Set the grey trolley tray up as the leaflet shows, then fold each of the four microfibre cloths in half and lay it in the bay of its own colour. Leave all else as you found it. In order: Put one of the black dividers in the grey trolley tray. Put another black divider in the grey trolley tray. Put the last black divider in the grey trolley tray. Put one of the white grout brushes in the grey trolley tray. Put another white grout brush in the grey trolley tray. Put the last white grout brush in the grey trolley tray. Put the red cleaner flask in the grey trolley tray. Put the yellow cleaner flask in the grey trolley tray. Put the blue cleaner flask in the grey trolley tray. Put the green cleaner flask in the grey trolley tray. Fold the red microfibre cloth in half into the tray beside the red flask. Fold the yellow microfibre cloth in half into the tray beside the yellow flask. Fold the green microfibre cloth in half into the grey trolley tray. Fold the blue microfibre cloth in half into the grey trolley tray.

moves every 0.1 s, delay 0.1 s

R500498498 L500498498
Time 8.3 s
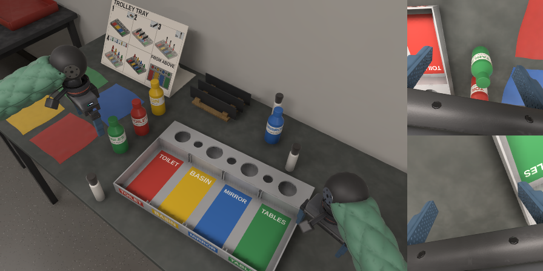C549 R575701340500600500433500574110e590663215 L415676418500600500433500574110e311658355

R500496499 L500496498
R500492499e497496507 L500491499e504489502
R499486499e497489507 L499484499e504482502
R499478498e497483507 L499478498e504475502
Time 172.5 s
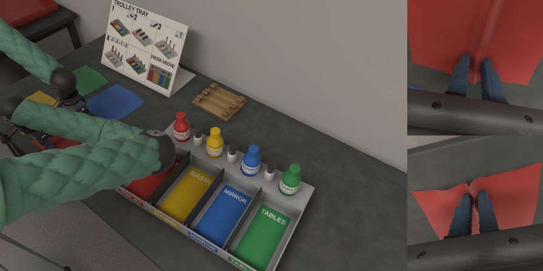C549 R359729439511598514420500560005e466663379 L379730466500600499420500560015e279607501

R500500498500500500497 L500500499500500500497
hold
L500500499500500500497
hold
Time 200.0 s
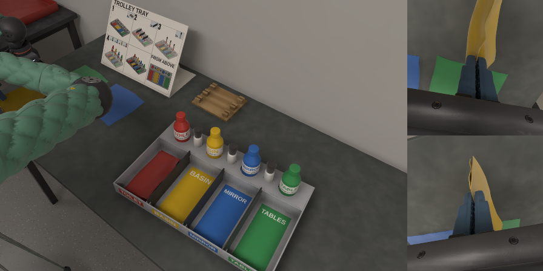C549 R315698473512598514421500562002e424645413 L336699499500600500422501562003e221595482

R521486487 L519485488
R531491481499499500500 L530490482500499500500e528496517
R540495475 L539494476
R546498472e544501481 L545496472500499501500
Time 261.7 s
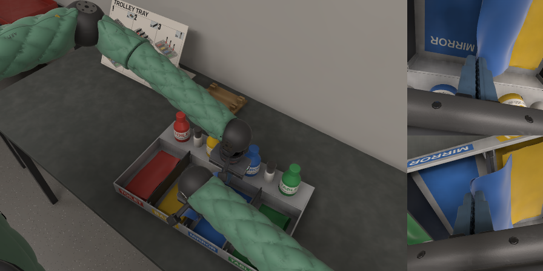C549 R499711361503598519416492554002e567630249 L518712389493600504416493554003e419611446

R507507495501500502500 L507507495502500502500
R507507495501500502500 L507507495502500502500
R507508495502500502500 L506507494501500502500
R507508494502500502500 L506507495501500502500
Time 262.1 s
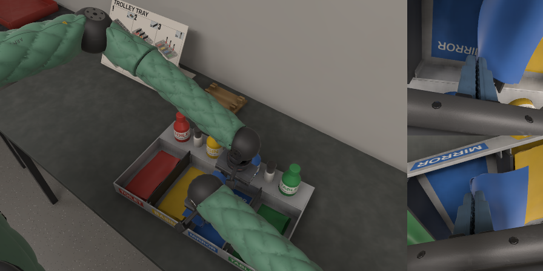C549 R503715358500598521416489553002e566630243 L521715387490599506416489553003e424613442

R506507494501500502500 L507507494502500502500
R506507495501500502500 L507507494502500502500
R506507496 L506507495
R505507496501500501500 L505506496501500501500
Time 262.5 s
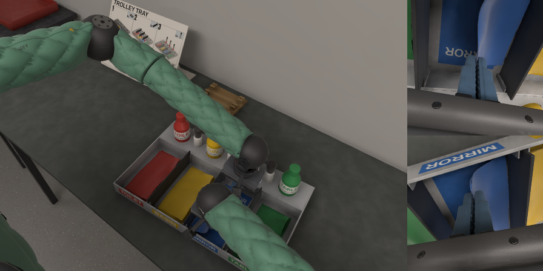C549 R506718356497597523417485553002e566629239 L525719385487599508417485553003e429616437

R504506496501500501500 L504506497
R504505496 L504505497
R503505496e501497498 L503505496
R503505497 L503505496501500500500
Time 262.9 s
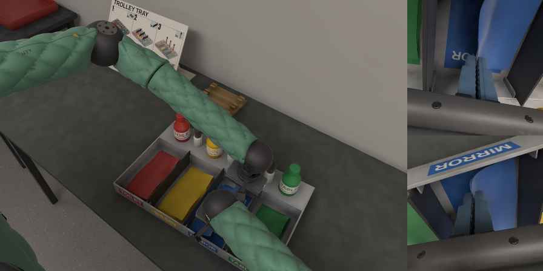C549 R508721355496597523417484553002e565629236 L527722384486599508417484553003e431618435

R504505497500500500500 L504505497e511507488
R504506497 L504505497500500501500e511506488
R503506496501500501500 L503505497
R503505496 L503505497
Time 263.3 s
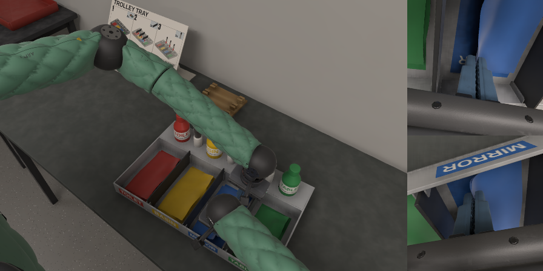C549 R510724354496597524417483553002e565629235 L529725382485599508417483553003e434619432

R503504497 L502504498
R501503499 L501503498501500500500
L500501499
hold
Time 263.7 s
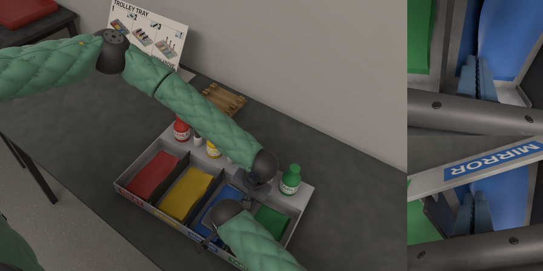C549 R512726353495597524417483553002e565629233 L530727382485598509417482553003e435621430

hold
hold
R499498499500500500519 L499498500500500500519
hold
R499499500
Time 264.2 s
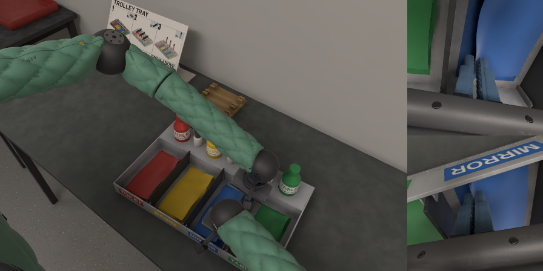C549 R512726353495597524417483553011e565629233 L530727382485598509417482553022e435621430

hold
hold
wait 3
R499495499 L499495499
R499492499 L500492499
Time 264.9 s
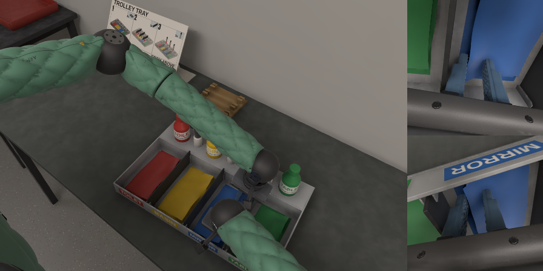C549 R512726353495597524417483553021e565629233 L530727382485598509417482553022e435621430

R500489499 L500489499
R500486498 L500486498
R500485498 L501485498
R500484498 L501484498
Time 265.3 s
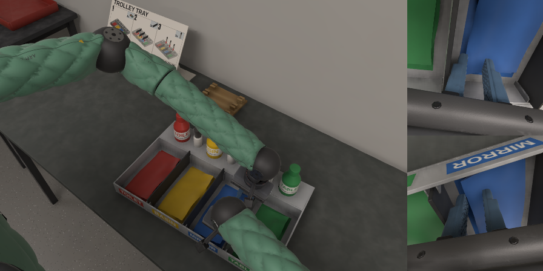C549 R512722352495597524417483553021e565626231 L531722381485598509417482553022e435618431

R501483499 L500483499
R501480499499500499500 L500480499499500499500e503492499
R499476500498500498500 L499475500498500498500
R497471501498500497500 L498469501498500497500
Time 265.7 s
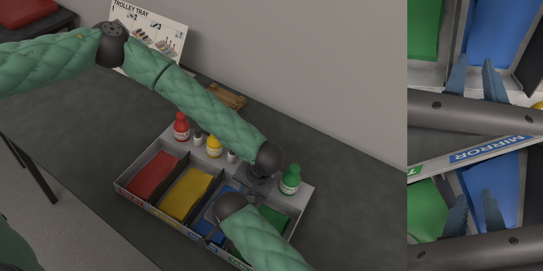C549 R513714352496597524417484553021e565623230 L532715380486599508417483553022e435613433

R497468501498500496500e504489506 L497467501498500496500
R497467501498500496500 L498468500498500496500
R498472500498500497500 L498472501498500497500
R498479500498500498500 L498479500498500498500
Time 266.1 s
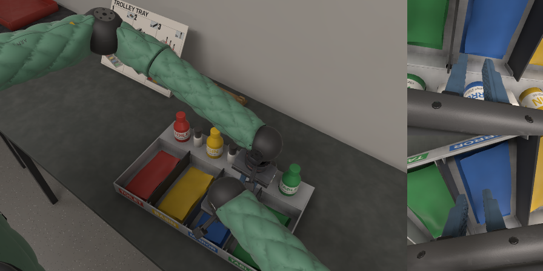C549 R512702352501598521416489554021e567619232 L531702381491599506416489553022e430607437

R499488500 L499488500
Le503501497
hold
hold
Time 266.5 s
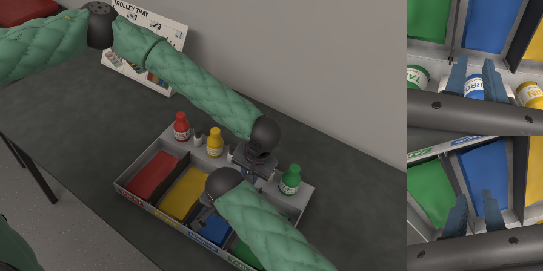C549 R513698352502598520416491554021e567618232 L531699381492600504416491554022e430606438

hold
hold
R497498500 L497498500
hold
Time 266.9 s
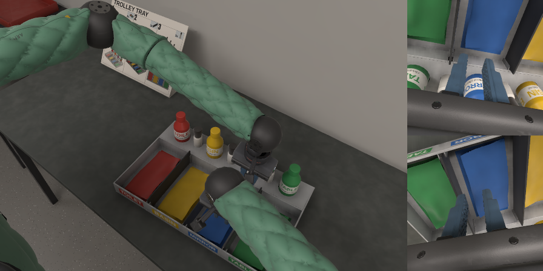C549 R512698352502598520416491554021e567618232 L531698381492600504416491554022e429606438

hold
hold
R499494497499500499540 L491491503500500499540
R499489495499500499540 L482482507499500498540
R499483494499500498540 L473473513498500497540e475487521
